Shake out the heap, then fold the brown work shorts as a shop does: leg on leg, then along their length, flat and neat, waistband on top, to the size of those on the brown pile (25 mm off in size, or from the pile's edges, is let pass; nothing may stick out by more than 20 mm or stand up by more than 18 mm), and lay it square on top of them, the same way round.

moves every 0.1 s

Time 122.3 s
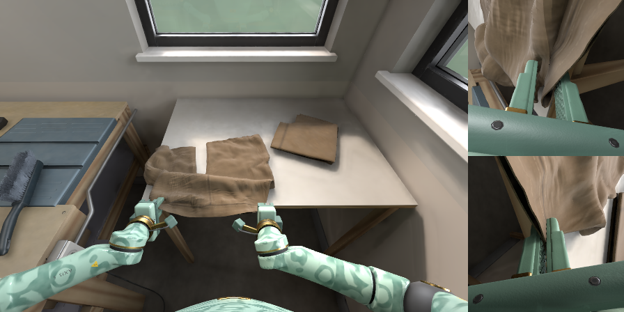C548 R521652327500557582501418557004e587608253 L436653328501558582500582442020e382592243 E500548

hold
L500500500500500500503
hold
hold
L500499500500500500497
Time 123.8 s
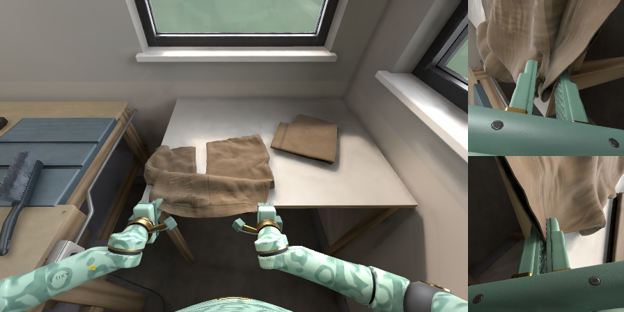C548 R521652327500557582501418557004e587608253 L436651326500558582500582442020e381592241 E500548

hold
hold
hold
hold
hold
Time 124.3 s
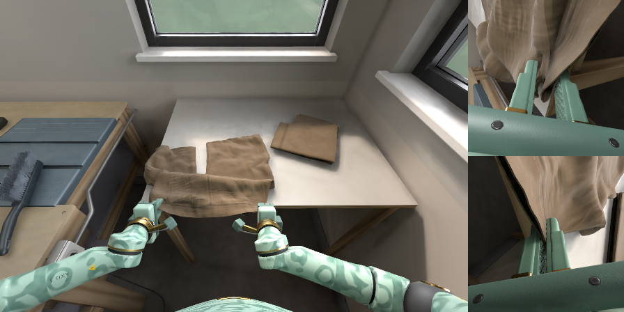C548 R521652327500557582501418557004e587608253 L436651326500558582500582442020e381592241 E500548

hold
L500500500501500499490
L500500500501500499480
hold
hold
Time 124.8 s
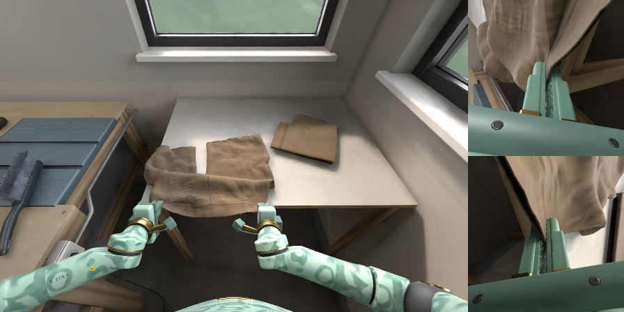C548 R521652327500557582501418557004e587608253 L436651326500557582500582443004e382592241 E500548

hold
hold
hold
hold
hold
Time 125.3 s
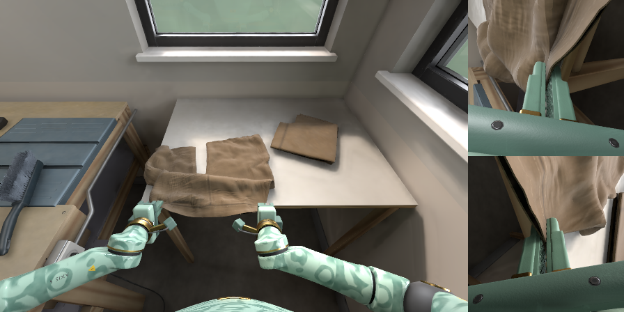C548 R521652327500557582501418557004e587608253 L436651326500557582500582443004e381592241 E500548

hold
hold
hold
hold
hold
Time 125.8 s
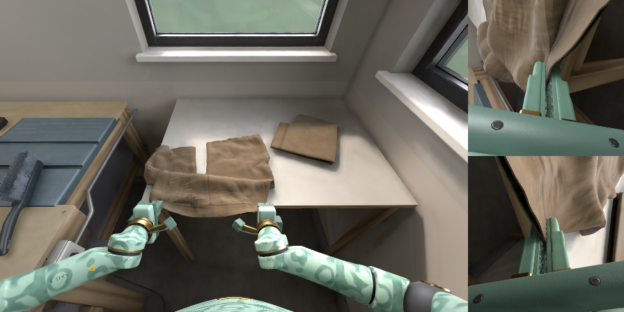C548 R521652327500557582501418557004e587608253 L436651326500557582500582443004e381592241 E500548

hold
R500479510 L500480511
R500459520 L501460521e492487517
R500449526 L501450526499501500500
R500450525e497492521 L501451526
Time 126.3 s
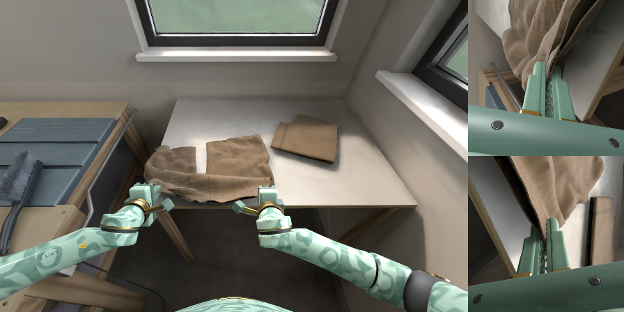C548 R521636335500557582500418557004e587607257 L436636335501558582500582442004e379587247 E500548

R500449525e495492523 L500451525
R500450525500501500500e492492523 L501451525
R501453527 L501454527501500501500
R501455529502500500500 L500455529502500501500
R501457530 L500458529502500500500
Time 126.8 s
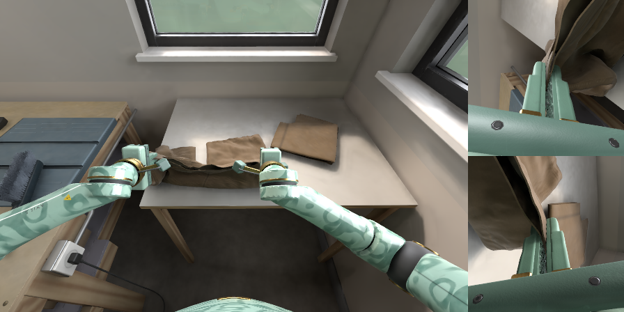C548 R521612349500556583500417556004e583602269 L437612349501556583499583444004e379581258 E500548

R501458530502500500500 L500457529503499500500
R501457530503501500500 L500457529503499500500
R501457530 L500457530503500500500
R501457530503500500500e491479527 L501457529
R501457530e493476527 L501457529503500500500
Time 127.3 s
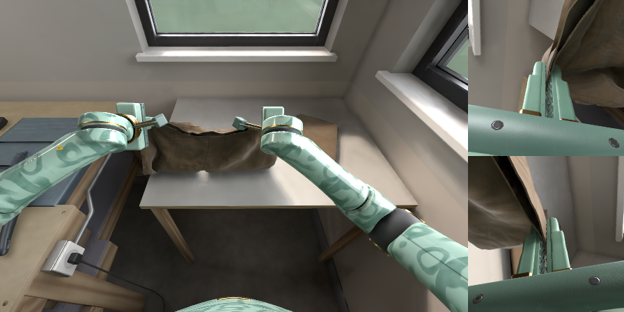C548 R521590365500553585500415553004e577594282 L437590365501553585500585447004e383576270 E500548

R501457529502500500500 L500457529
R501457529503500500500 L500457528503500500500
R501458529503500500500 L500456528503500500500
R502457530503500500500 L500456529503500500500
R501457529 L500456529503500500500
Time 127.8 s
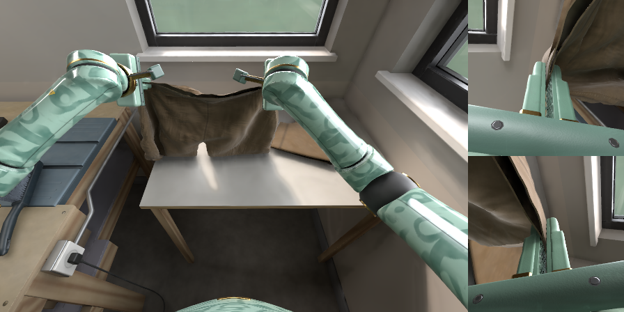C548 R522568381500550587500413550004e572580295 L437568381501550587500587450004e389568283 E500548

R501457529502500500500 L500457528503499500500
R501457529503500500500 L500456528503499500500
R502456528 L500455527503500500500
R501455520503500501500 L500454520503500500500
R501455512503500500500 L500454511503500500500
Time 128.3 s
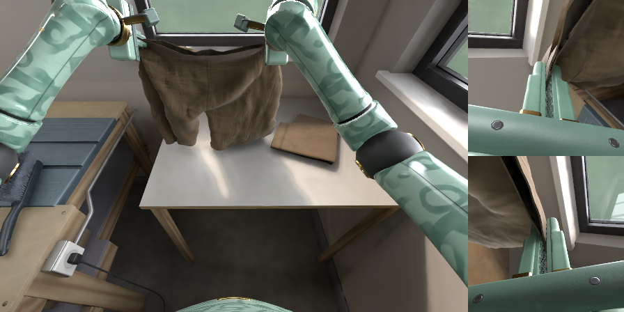C548 R522545394500547588500412547004e566563303 L437545394501547588500588453004e398556294 E500548

R501454507504500500500 L499454506504500500500
R501454507 L499454505
R500455507503500500500 L499454506503500500500
R501458507503500500500 L499457506503499500500
R501473504 L500473503
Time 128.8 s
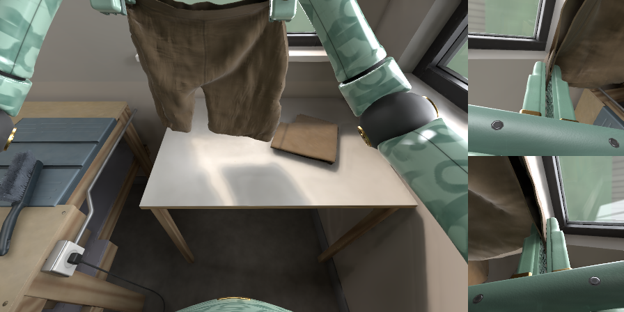C548 R522523398500543590500410543004e561547307 L437523398501543590500590457004e404543300 E500548

R500489500 L500489500
L500499499501500500500
hold
hold
R501504502 L500503502
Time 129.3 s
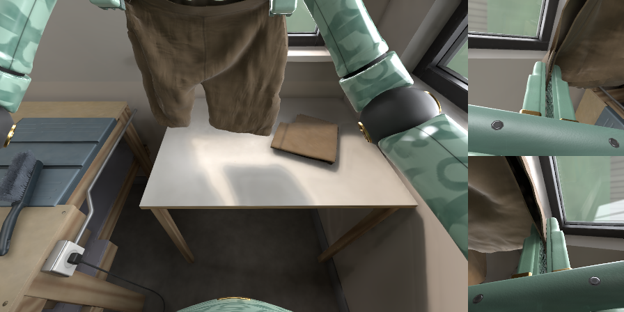C548 R522522398500543590500410543004e561545307 L437522399501543590500590457004e405542300 E500548

R501526518 L500524519
R501542530 L500541531
R501512509 L500512509
R500472481 L500473480
R500486488 L499486488
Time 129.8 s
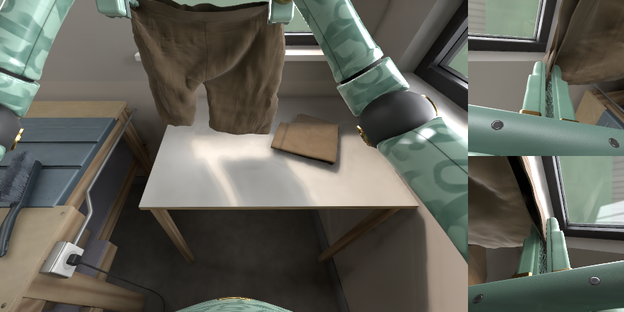C548 R522525401500542591500409542004e561547306 L437526401501542591500591458004e406544300 E500548

R501523512 L500522513
R501512508e502501500 L501511509e499501500
R500472485e504491501 L500473484e489487495
R500462473e503489501 L499462471e490486496
R500479479 L499478478
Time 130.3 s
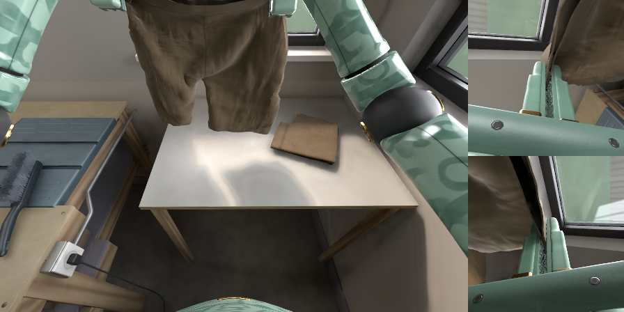C548 R522522398500542591500409542004e562545308 L437522399501542591500591458004e404542301 E500548

hold
hold
hold
L500498498501500500500
hold
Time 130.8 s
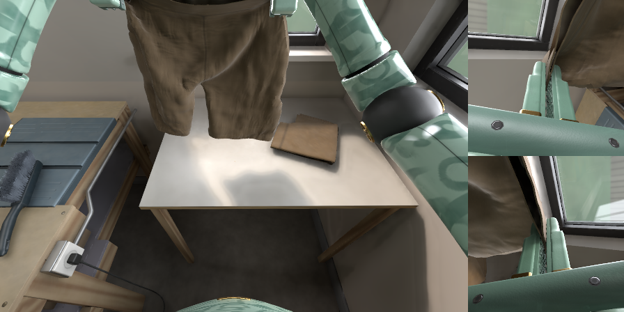C548 R522522398500543590500410543004e562545307 L437522399501542591500591458004e404541300 E500548

hold
hold
R500500501
hold
hold
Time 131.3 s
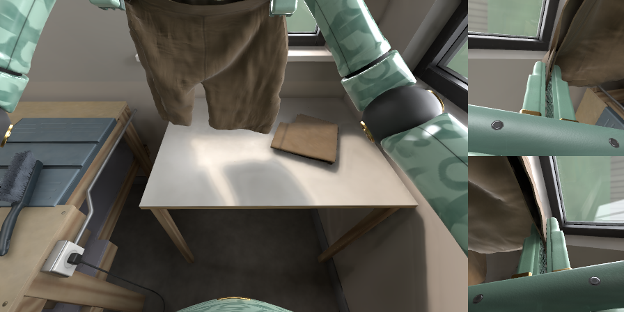C548 R522522398500543590500410543004e561545307 L437522399501542591500591458004e404541300 E500548

hold
B503500500
B506500500
B509500500
L500500501 B512500500
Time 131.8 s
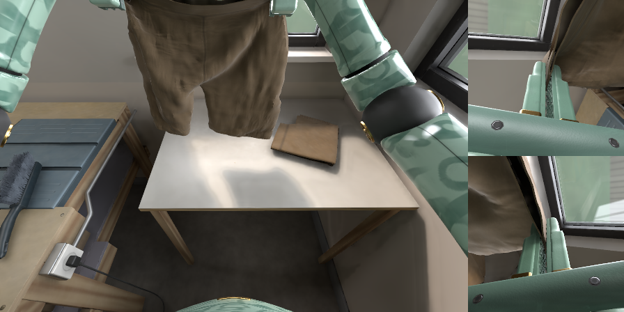C548 R522522398500543590500410543004e561545307 L437522399501542591500591458004e404541299 E500548

B516500500
B518500500
B520500501
B522500501
B523500500
